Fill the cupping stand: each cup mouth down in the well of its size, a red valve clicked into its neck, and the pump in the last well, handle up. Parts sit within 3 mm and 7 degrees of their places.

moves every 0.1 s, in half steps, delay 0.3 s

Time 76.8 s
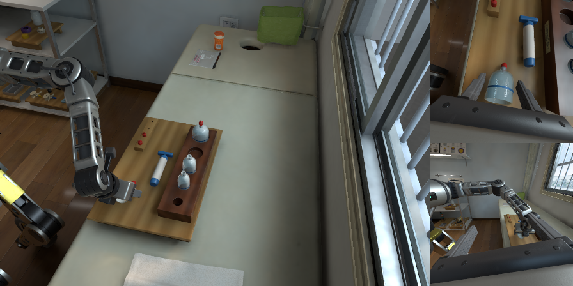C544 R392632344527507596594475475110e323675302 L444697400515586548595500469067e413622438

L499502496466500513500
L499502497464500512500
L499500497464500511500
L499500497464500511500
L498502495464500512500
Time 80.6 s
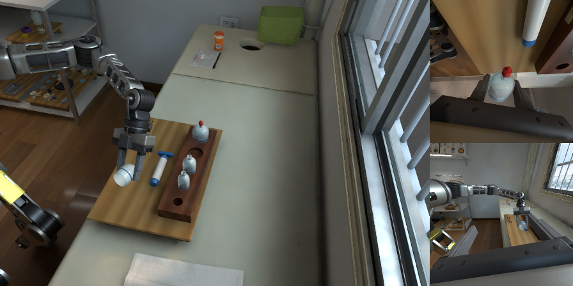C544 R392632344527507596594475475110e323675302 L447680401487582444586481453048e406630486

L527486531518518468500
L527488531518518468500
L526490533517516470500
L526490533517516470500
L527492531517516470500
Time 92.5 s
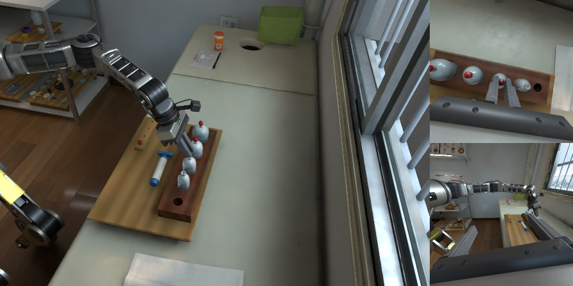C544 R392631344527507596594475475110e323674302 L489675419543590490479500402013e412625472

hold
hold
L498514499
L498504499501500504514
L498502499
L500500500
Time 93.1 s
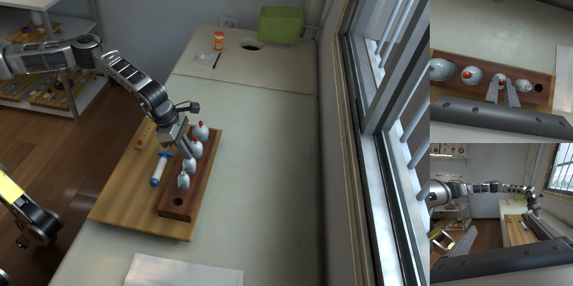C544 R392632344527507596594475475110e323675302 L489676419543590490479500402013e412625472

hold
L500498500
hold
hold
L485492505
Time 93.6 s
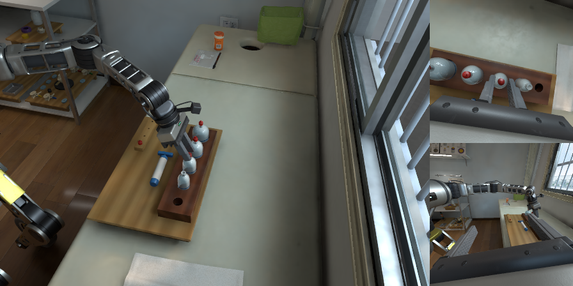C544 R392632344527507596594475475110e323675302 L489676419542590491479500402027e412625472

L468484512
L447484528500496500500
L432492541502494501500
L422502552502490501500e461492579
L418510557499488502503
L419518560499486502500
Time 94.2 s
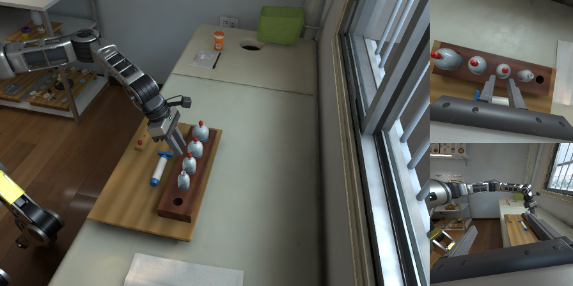C544 R392632344527507596594475475110e323675302 L477673425543590492482500402027e408624483

L418524562499486502500
L421528561501488503500
L423530559501488503500
L432532552501490503500
L444532544499492502500
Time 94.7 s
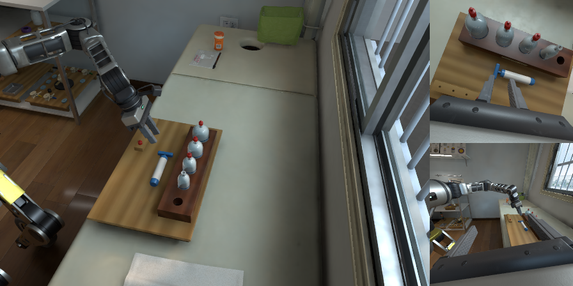C544 R392632344527507596594475475110e323675302 L457678439543590496492500400030e395625502

L462528529
L479522516500498500500
L491516507
L497512503
hold
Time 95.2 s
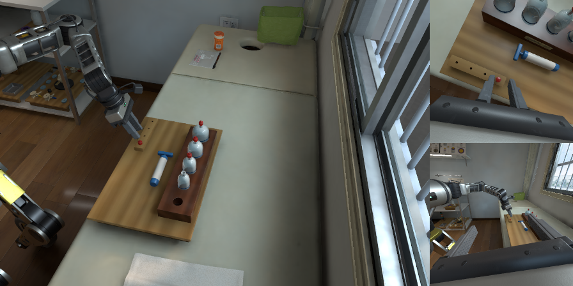C544 R392632344527507596594475475110e323674302 L445685449543590499498500400030e384628511

hold
hold
L504510499
L509522499
L509530499
L506528500
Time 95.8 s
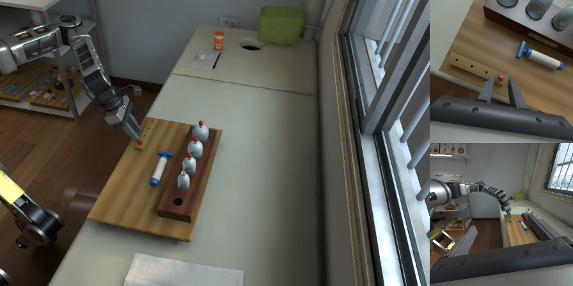C544 R392632344527507596594475475110e323674302 L444687450543590499498500400030e384628512

L502526501
L500522500
hold
hold
hold
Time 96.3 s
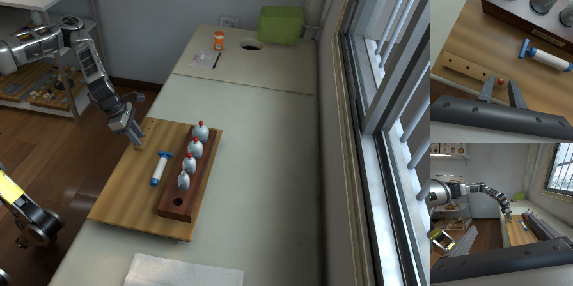C544 R392632344527507596594475475110e323674302 L446694449543590499498500400030e386629510

L502500501500500500470
hold
hold
hold
hold
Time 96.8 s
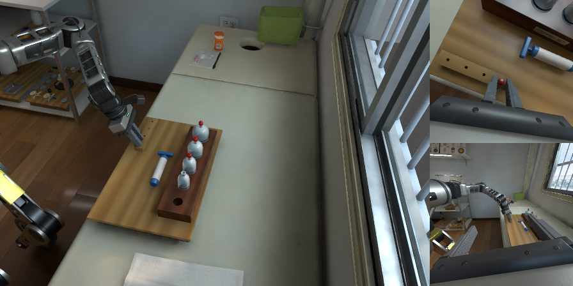C544 R392632344527507596594475475110e323674302 L446695450543590499498500400013e386629510

hold
L498482499
L501464496
L512456485500502500500
L525458471502506501500
Re502500501 L542458449502510501500e544484461
L554458432500512500500e555480448
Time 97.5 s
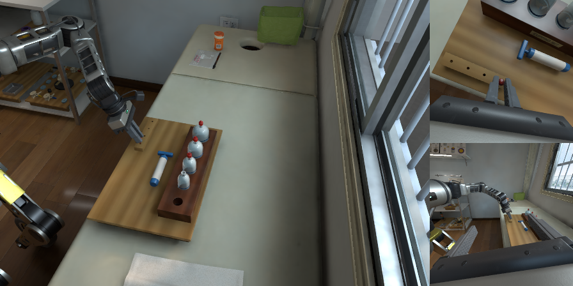C544 R392632344527507596594475475110e323674302 L447688447543590499497500400013e386628510

L561458424500516500500e559480436
L562462422500518500500
L563464421498518499500
L563464421499516497500
L563466421499516497500
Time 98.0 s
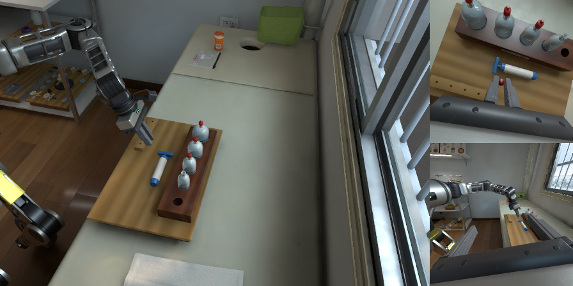C544 R392631344527507596594475475110e323674302 L461678431541591494485501401013e400624496

L563468421501516498500
L558476427500514500500
L550484437498510499500
L537494456499506497500
L525504473
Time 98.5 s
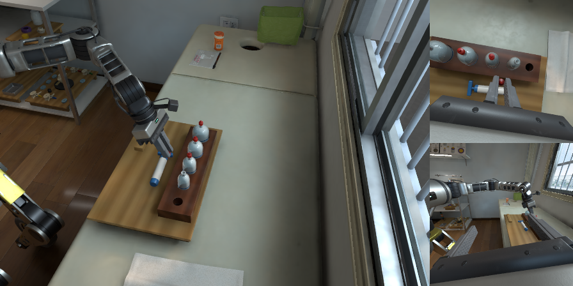C544 R392632344527507596594475475110e323674302 L477670410540591488471500404013e411622474

L513508488
L506508496500500500500
L503504499
hold
hold
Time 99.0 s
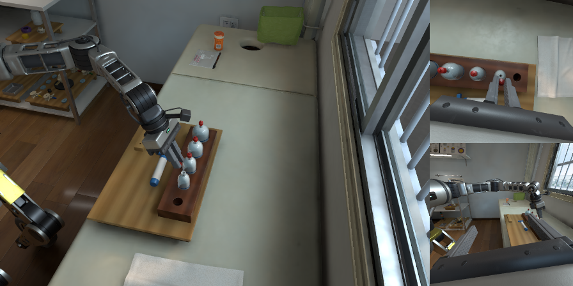C544 R392632344527507596594475475110e323674302 L483670403541590487468500405013e413622465

hold
L510506497
L519514494
L515520495
L507522498
L502522501e501502498
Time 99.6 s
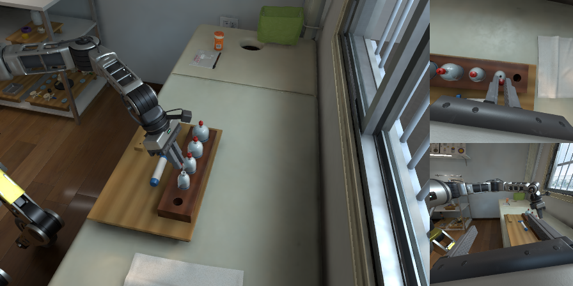C544 R392632344527507596594475475110e323674302 L484671403540590487468500405013e414623463

L500526500
L500530500
L499534502
L499534502
hold
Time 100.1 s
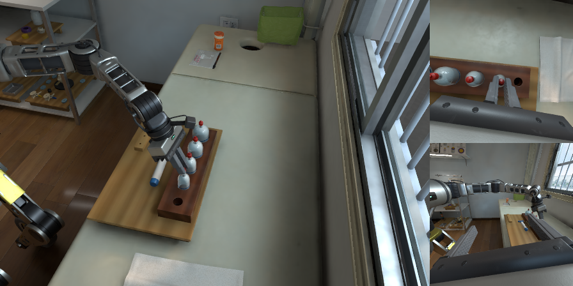C544 R392632344527507596594475475110e323675302 L486675402541590486468500405013e414624462

hold
L498514499
L498504499501500504514
L500502500
hold
L500498500
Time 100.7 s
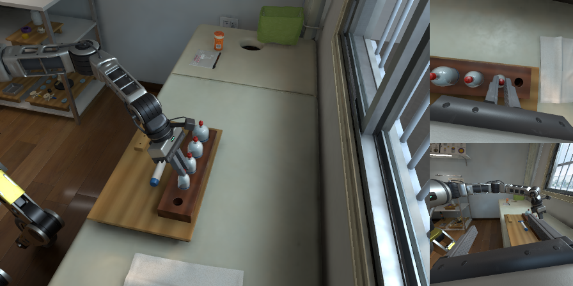C544 R392632344527507596594475475110e323675302 L486676402541590486468500405013e414624462

hold
hold
L492494505500504500500
L483490511499512497500
L479490518497522497500
L479496522495530496500
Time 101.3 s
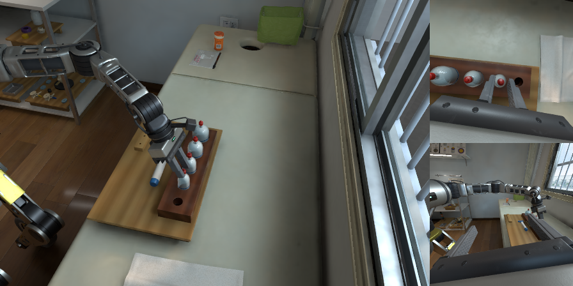C544 R392632344527507596594475475110e323675302 L486676402540591486468500405027e414624463

L480502525494534498500
L481504523492536497503
L484504522492536497500
L484506522493538495500
L484508522493538495500
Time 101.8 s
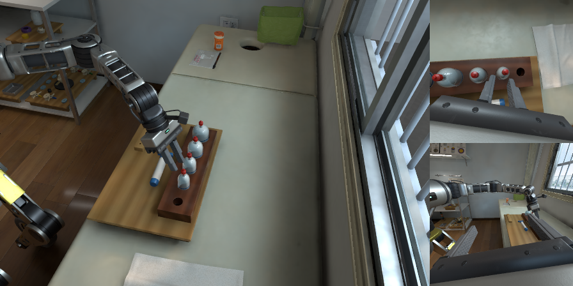C544 R392632344527507596594475475110e323675302 L480675408538589474446498416027e410626477

L486506522492538497504
L486506522494536498500
L486508521495536496500
L486508521495538496500
L484508520492538497504
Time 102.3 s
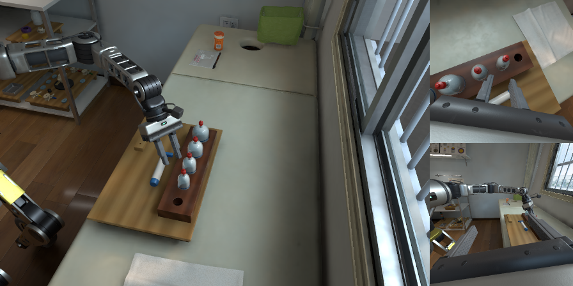C544 R392632344527507596594475475110e323675302 L476676413529585456421495439034e406629486

L484508522492538497500
L483510524493538495503
L485510524493536495500
L485510524495536496503
L483512524495538496500
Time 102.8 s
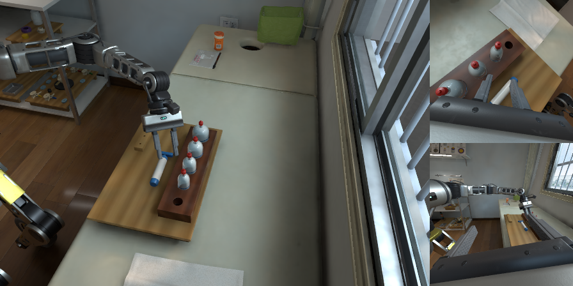C544 R392632344527507596594475475110e323675302 L472678419514582444405495469041e404633490

L483514524493538495500
L485518524494534498500
L486518522494530498500
L488518515497522497500
L492518510499512497500
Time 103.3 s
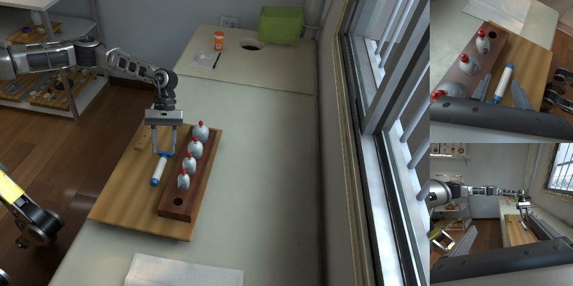C544 R392632344527507596594475475110e323675302 L468681426497578437400499503044e404636489

L496514505
L499510504
hold
L502502501
hold
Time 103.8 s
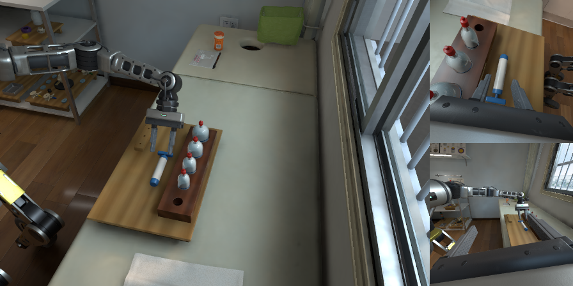C544 R392632344527507596594475475110e323675302 L466686429490577436401500517044e404638489

hold
L499514491
L497530484
L498544482
L498544487500502500500
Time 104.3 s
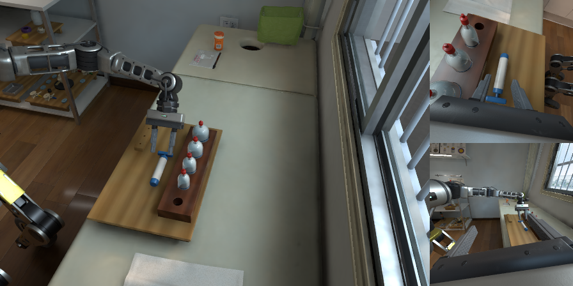C544 R392632344527507596594475475110e323675302 L466686429490577437401500516044e404638488

L499540491
L499528496
L501516498
hold
L499500502
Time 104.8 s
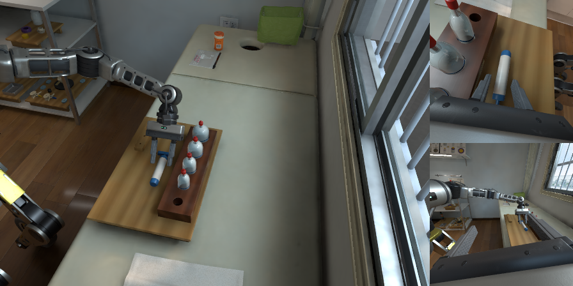C544 R392632344527507596594475475110e323675302 L465697425489577437401500517044e405643485

L499500502500500500460
L500500500500500500460e502492501
L500500500500500500471
L500500500
hold
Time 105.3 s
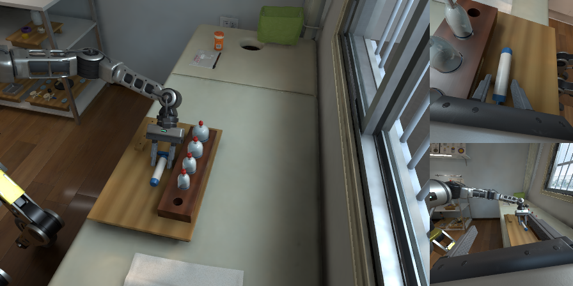C544 R392632344527507596594475475110e323675302 L465698425489577437401500517025e405642485

hold
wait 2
L500478500
L500458500
L502446501505506491500
L503450499512514483500
